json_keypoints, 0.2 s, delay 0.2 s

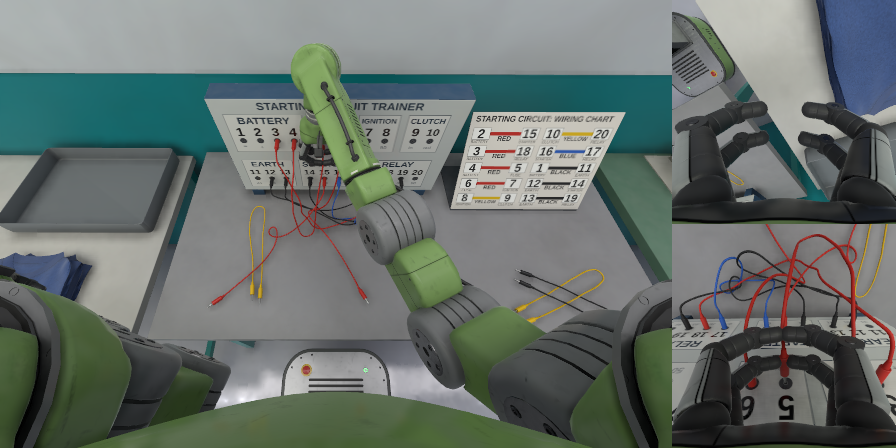R 599 37 1053, 9 0 -100, -1 100 0, 0, tips 18 -7 130, 18 5 129, -18 10 131, -18 -10 131. L 252 643 976, 6 -4 -100, 45 89 -1, 33, tips 19 25 131, 18 -24 131, -18 -24 131, -18 24 131. Base. Head 0 60. Camera 100 3 1589, 50 0 -87, 0 -100 0
{"right": {"points": [588.0, 36.6, 1172.9, 598.7, 26.7, 1053.4, 598.6, 46.7, 1053.4], "thumb": [18.1, -6.5, 129.7], "index": [18.4, 4.9, 129.1], "middle": [-18.4, 9.6, 131.2], "ring": [-18.4, -10.5, 131.1]}, "left": {"points": [244.1, 648.0, 1095.7, 263.9, 667.1, 975.9, 239.9, 619.6, 976.2], "thumb": [18.8, 24.8, 130.8], "index": [18.4, -24.4, 130.8], "middle": [-18.4, -24.3, 130.7], "ring": [-18.4, 24.2, 130.6]}, "base": [0.0, 0.0, 0.000], "head": [0.001, 1.047]}

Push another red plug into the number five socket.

{"right": {"points": [596.3, 37.1, 1174.8, 607.3, 27.4, 1055.3, 607.1, 47.4, 1055.3], "thumb": [18.1, 9.6, 117.3], "index": [18.4, -19.2, 109.7], "middle": [-18.4, -19.6, 108.1], "ring": [-18.4, 19.6, 107.6]}, "left": {"points": [243.8, 648.2, 1095.7, 263.6, 667.1, 975.9, 239.7, 619.9, 976.2], "index": [18.4, -23.9, 130.7], "middle": [-18.4, -24.0, 130.5], "ring": [-18.4, 23.8, 131.0]}}
